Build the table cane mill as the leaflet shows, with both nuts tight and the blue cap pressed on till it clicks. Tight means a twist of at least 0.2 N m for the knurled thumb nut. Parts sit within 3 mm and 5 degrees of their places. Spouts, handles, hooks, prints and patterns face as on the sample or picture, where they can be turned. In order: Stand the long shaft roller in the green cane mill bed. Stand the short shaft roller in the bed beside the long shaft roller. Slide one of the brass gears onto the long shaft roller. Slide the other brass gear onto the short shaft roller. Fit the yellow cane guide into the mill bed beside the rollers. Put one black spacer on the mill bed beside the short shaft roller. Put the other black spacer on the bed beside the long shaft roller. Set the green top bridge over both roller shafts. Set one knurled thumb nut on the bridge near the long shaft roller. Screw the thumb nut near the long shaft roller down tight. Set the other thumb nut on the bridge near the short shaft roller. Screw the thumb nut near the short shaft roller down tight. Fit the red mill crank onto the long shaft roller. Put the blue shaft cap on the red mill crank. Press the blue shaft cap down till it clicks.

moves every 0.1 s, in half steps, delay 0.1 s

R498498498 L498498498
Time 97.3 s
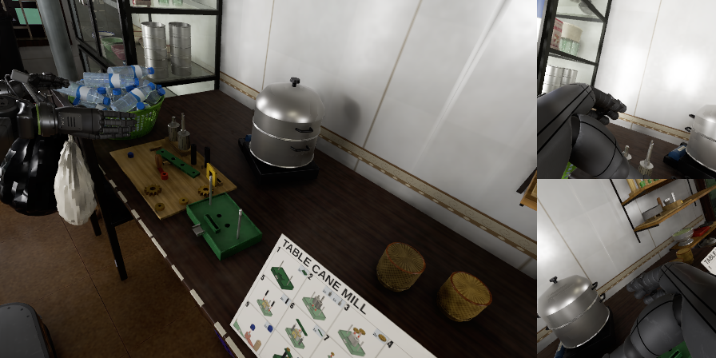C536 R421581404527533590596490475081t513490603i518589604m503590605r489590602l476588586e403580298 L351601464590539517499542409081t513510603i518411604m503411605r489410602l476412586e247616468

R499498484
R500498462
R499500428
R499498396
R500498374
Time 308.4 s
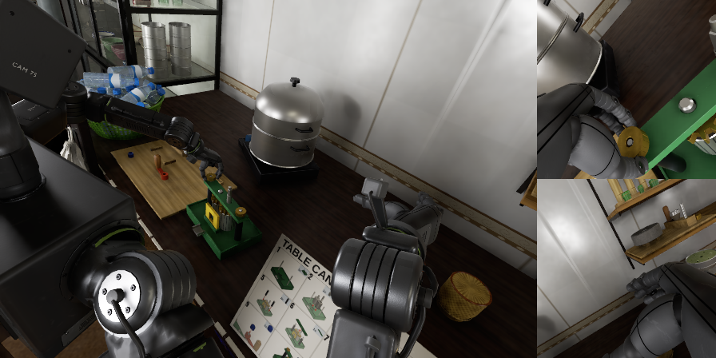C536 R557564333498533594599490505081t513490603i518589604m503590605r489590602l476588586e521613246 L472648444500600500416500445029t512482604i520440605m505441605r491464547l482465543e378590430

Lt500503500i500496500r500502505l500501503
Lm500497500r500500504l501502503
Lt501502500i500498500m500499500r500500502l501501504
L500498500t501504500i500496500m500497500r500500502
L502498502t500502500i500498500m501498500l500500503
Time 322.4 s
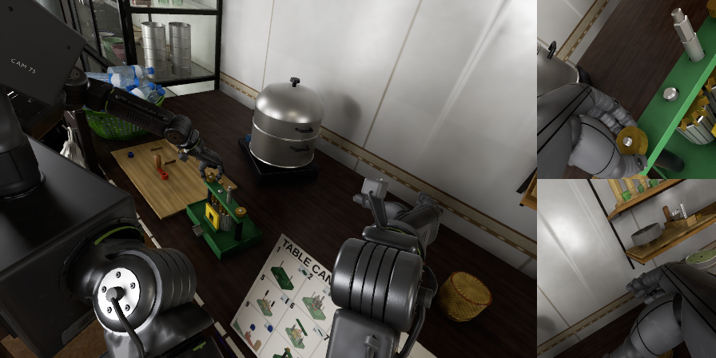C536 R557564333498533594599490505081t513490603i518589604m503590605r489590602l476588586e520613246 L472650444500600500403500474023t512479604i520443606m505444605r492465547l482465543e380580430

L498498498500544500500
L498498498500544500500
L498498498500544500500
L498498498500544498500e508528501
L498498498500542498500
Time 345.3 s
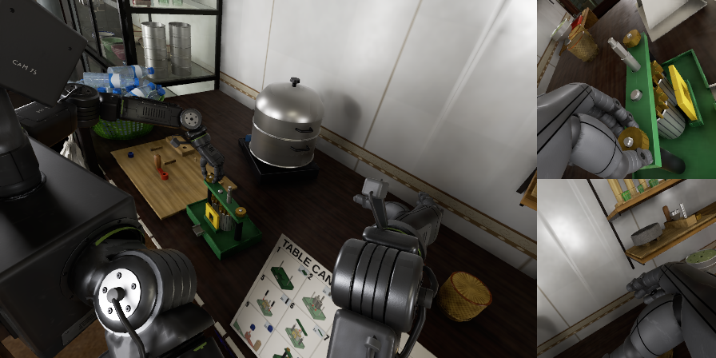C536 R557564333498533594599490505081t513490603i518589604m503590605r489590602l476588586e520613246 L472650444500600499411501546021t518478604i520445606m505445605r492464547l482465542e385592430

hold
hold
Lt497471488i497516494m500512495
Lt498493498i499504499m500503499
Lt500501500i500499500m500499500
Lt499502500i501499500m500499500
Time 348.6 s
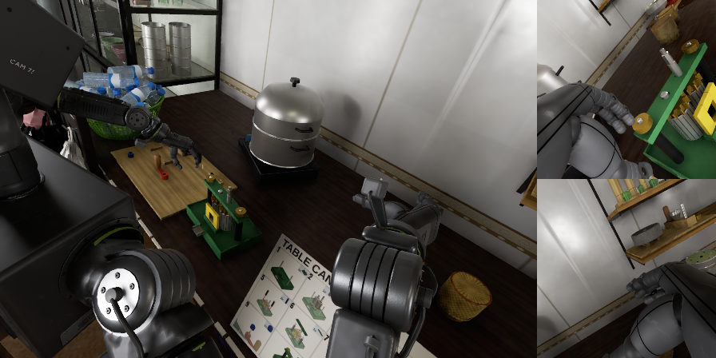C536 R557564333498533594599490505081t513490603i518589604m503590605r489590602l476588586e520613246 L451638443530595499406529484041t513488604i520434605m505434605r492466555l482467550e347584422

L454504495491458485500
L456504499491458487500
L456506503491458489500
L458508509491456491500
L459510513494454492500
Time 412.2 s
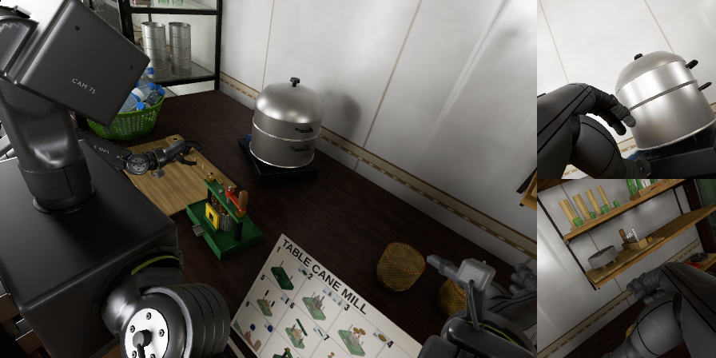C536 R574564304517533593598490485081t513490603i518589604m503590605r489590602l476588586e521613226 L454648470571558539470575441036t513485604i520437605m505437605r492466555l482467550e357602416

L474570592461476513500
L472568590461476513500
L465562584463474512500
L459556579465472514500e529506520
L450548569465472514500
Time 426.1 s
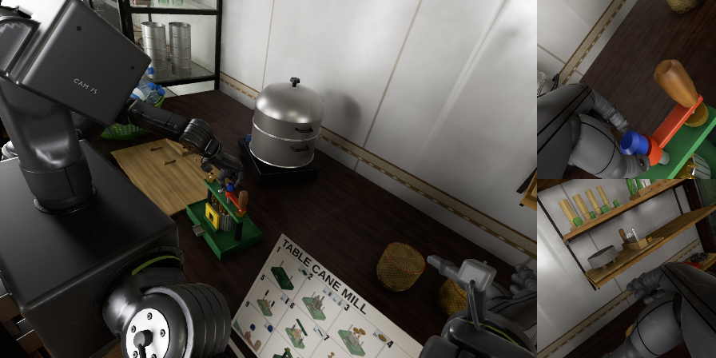C536 R574564304517533593598490485081t513490603i518589604m503590605r489590602l476588586e521613226 L491637421501600503408502460017t514482605i514444606m506462553r491464547l482465543e397592435

Lt499499500m500500505r500501505l500502504
Li499499500m500500505
Lm500501504l500500501
Lm500501503r500500502l501500501
Lt499500500l501500501
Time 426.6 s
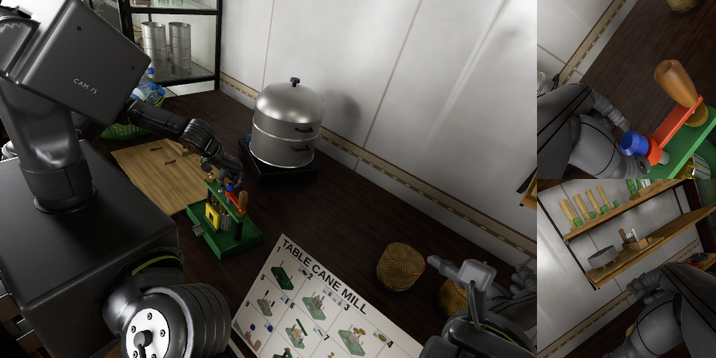C536 R574564304517533593598490485081t513490603i518589604m503590605r489590602l476588586e521613226 L491637421501600503408502460019t513483605i513439606m506464561r491465553l482467547e397592435

Lr500500502
Ll500500501
Ll500500501
L498486498500500498500r500501501l500500501
L498470498500500494500l500500501
L494464498501500486500
L492468499502500474500
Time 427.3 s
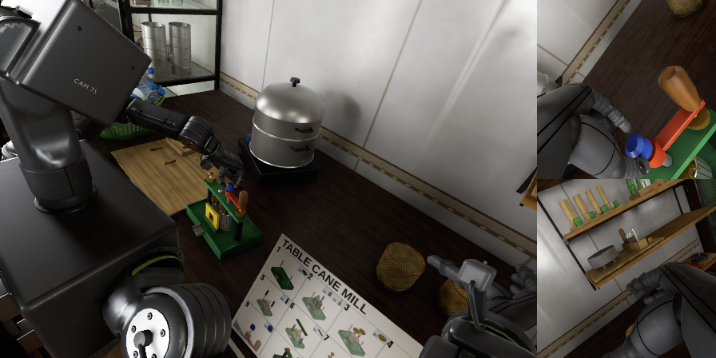C536 R574564304517533593598490485081t513490603i518589604m503590605r489590602l476588586e521613226 L491633421504600503408505460019t513483605i513439606m506464562r492466555l482467549e395591435

L488478499504500464500
L488484499503500460500
L488490499502500464500
L490494499502500472500
L494496498501500482500
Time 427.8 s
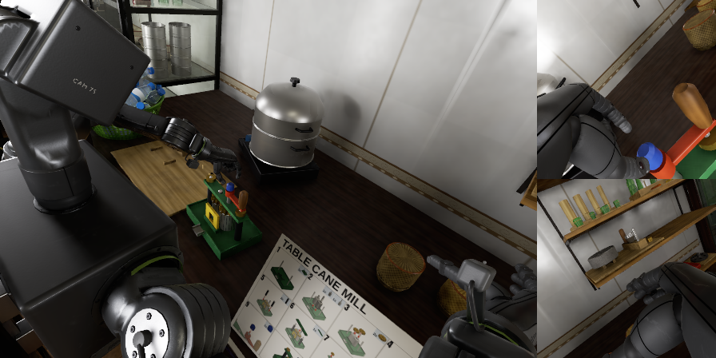C536 R574564304517533593598490485081t513490603i518589604m503590605r489590602l476588586e521613226 L489630421530595505413530461019t513483605i513439606m506464562r492466555l482467549e383594432

hold
L498498498
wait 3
Lt507497500i500498500m499500502
Lt528483496i500479498m499496520r500502506l500500502
Lt542466485i503458489m497466542r498487534l499499517
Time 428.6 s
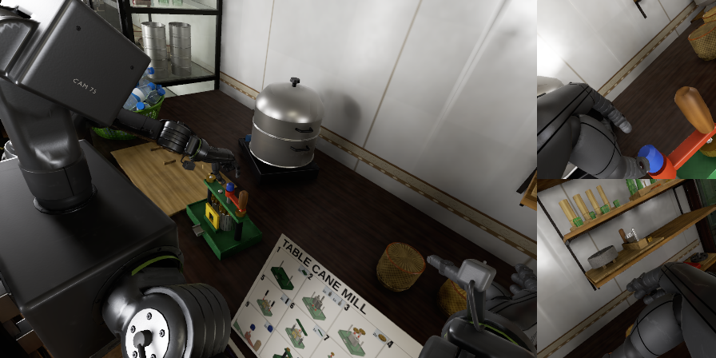C536 R574564304517533593598490485081t513490603i518589604m503590605r489590602l476588586e521613226 L489630420534594505414533461018t517481605i513437606m505464564r492467556l482467550e382595431

Lt536452471i506451479m498421530r495447544l492476536
Lt510448463i507466481m498418505r494419522l486439525
Lt491461471i507485489m502447485r496430495l485434503
Lt492482485i505494494l489456486
Lt494495497i501502502m501499499r500491493l497487492
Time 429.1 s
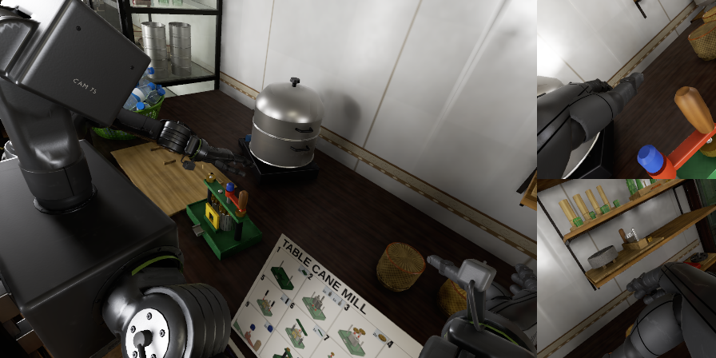C536 R574564304517533593598490485081t513490603i518589604m503590605r489590602l476588586e521613226 L489630420534594505414533461024t553417565i521384586m503379593r486388591l467406580e382595431

Lt497508506i494523517m500522511r501510506
Lt492519511i492551524m500565507r502545513l503524513
Lt483531508i494567515m501577480r505574491l511556504
Lt474537498i499553503m502556460r505564463l515562478
Lt479528494i501528497m501522469r501535460l510540464
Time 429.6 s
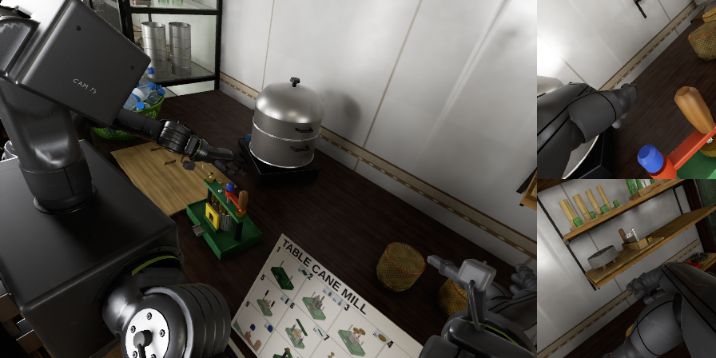C536 R574564304517533593598490485081t513490603i518589604m503590605r489590602l476588586e521613226 L489630420534594505414533461000t537439574i513442608m504452588r491448592l474443586e382595431

Lt487517496l506511473
Lt493508499i500504499m501502494r501501494l502501489
Lt497502498i500502499m501501495r501500495l501500496
L498504498t498501498i500502499
L498512498t499501499m500500499r500500497
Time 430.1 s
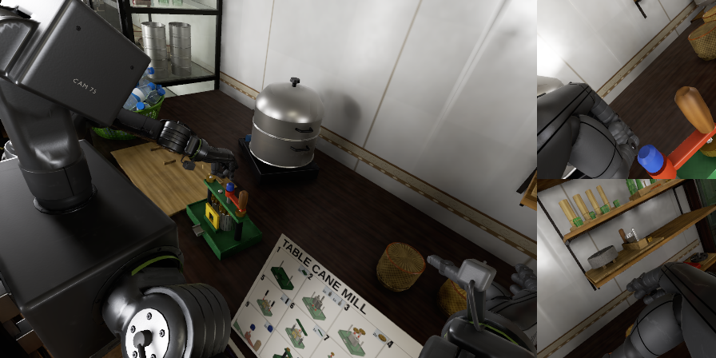C536 R574564304517533593598490485081t513490603i518589604m503590605r489590602l476588586e521613226 L489630420534594505414533461000t519462568i514460605m505464563r492466557l481468551e382595431

L496516498i500499500
L498518500t499500500i500499500
L498516500i500499500e500502500
L498514498i500499500
L498514498
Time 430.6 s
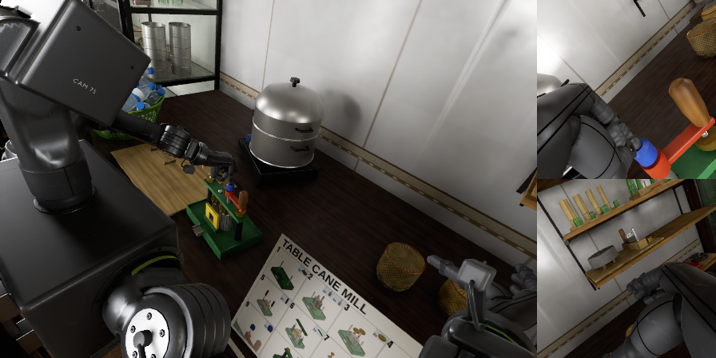C536 R574564304517533593598490485081t513490603i518589604m503590605r489590602l476588586e521613226 L489633420534594505414533461000t518463568i515462604m505464562r492466555l482467550e382596431

L498520498
L498520500
hold
hold
L500498500
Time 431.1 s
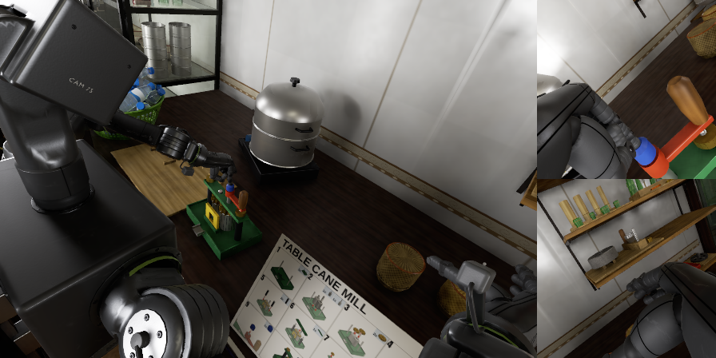C536 R574564303517533593598490485081t513490603i518589604m503590605r489590602l476588586e521613226 L489633420535594506415534461000t518463568i515461604m505464563r492466555l482467550e382597431

L500478502
L496450504500500500500i500499500
L486428507502500498500i499497501
L465428516506498494500
L442442530509498489500i500499501
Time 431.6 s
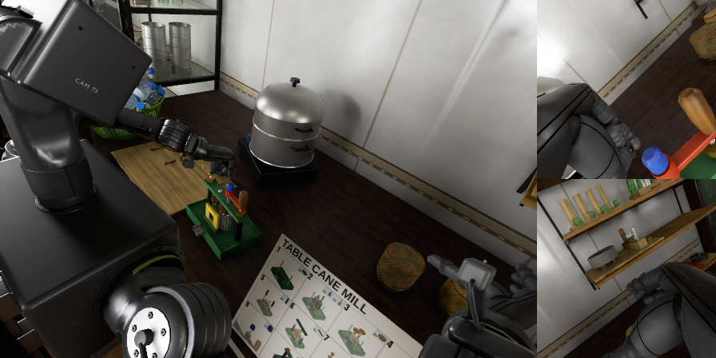C536 R575564304517533593598490485081t513490603i518589604m503590605r489590602l476588586e521613226 L488625421535594506415534461000t518463568i515461604m505464563r492466555l482467550e379592430

L425460543511498487500i500499500
L413474550513496485500
L409482554513496483500
L411484552513496483500
L423486545511496487500
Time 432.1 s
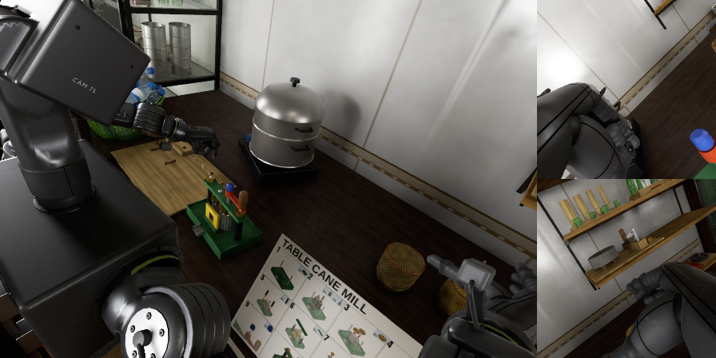C536 R574564304517533593598490485081t513490603i518589604m503590605r489590602l476588586e521613226 L474617431543589514419545462000t518463568i515460604m505464563r492466555l482467550e360589420

L440490534509496489500
L463494520
hold
L494500502502500500500
L500500500
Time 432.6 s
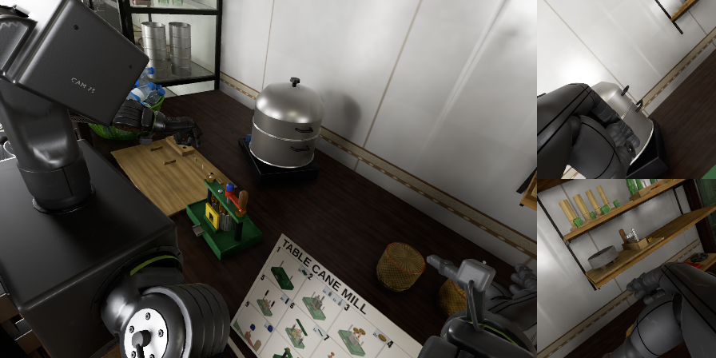C536 R574564304517533593598490485081t513490603i518589604m503590605r489590602l476588586e521613226 L462615438549585520424553463000t518463568i515460604m505464563r492466555l482467550e348587409

hold
Li500501500
Lt500500506i499494502m500500503r500500501
Lt498507524i499478504m499498517r500501511l500502505
Lt496527535i500466503m498481535r499491533l500500522
Lt496543528i502461498m498454537r498460545l497479538
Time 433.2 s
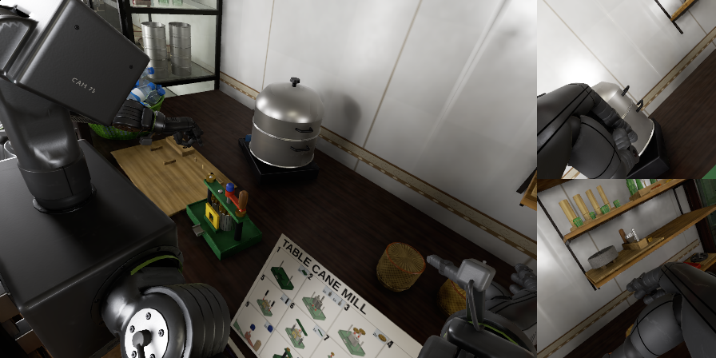C536 R574564304517533593598490485081t513490603i518589604m503590605r489590602l476588586e521613226 L462615438549585521424553464008t516470592i513439608m504461582r491468570l482470558e349587409

Lt497538512i504471496m499455523r498446533l494453532
Lt499524500m500467507r499460513l495447512
Lm500485500r500479499l498468498
Lr500490498l501487495
Ll501495497
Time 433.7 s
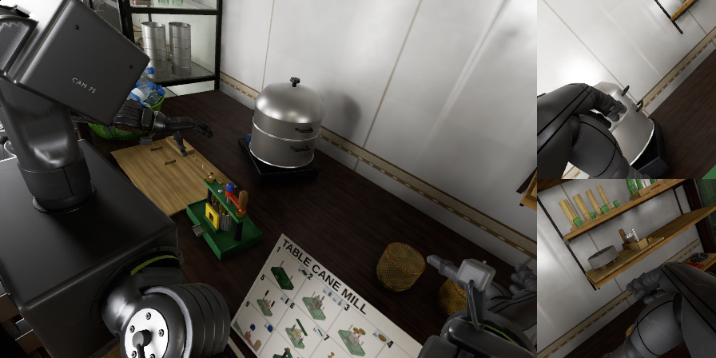C536 R574564304517533593598490485081t513490603i518589604m503590605r489590602l476588586e521613226 L462615438549585520424553464081t513510603i517412605m503411605r490413603l476416588e349587409

Ll500496498
hold
hold
hold
hold
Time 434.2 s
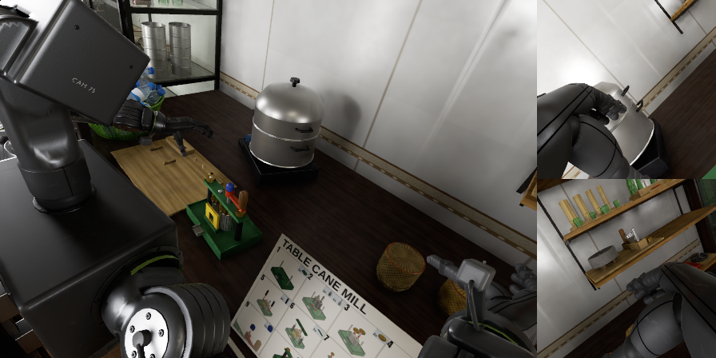C536 R574564304517533593598490485081t513490603i518589604m503590605r489590602l476588586e521613226 L462615438549585520424553464081t513510603i517412604m503411605r489410602l476412586e349587409

hold
hold
hold
hold
hold
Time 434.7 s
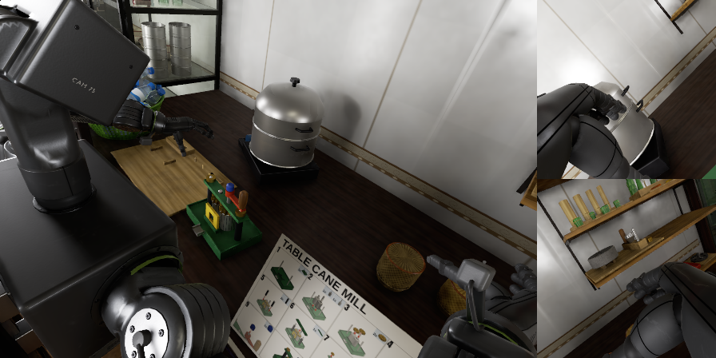C536 R574564304517533593598490485081t513490603i518589604m503590605r489590602l476588586e521613226 L462615438549585520424553464081t513510603i517412604m503411605r489410602l476412586e349587409

done
